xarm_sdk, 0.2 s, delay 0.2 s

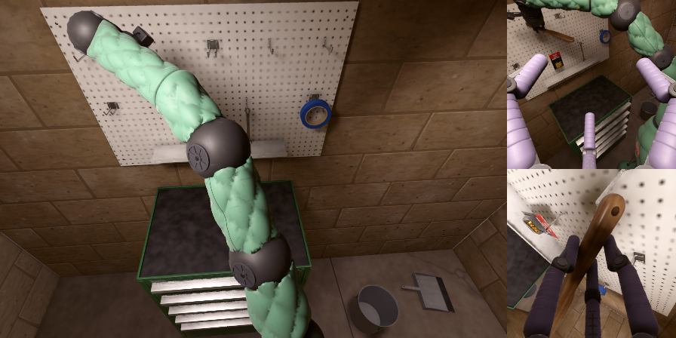R 711 -426 1656, 44 -67 -60, 58 -30 76, 32. L 321 81 1719, 18 -98 -7, -92 -19 34, 102. Camera 27 -62 1987, 45 -53 -72, -76 -65 0
right.set_servo_cartesian([711.2, -426.3, 1655.9, 128.6, 14.8, 44.7])
right.set_gripper_position(265)
left.set_servo_cartesian([321.0, 81.2, 1719.1, 101.7, -69.8, -0.8])
left.set_gripper_position(850)

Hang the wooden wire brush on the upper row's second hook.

right.set_servo_cartesian([713.6, -428.8, 1649.2, 128.7, 15.0, 44.8])
right.set_gripper_position(188)
left.set_servo_cartesian([321.2, 81.4, 1719.0, 101.7, -69.8, -0.8])
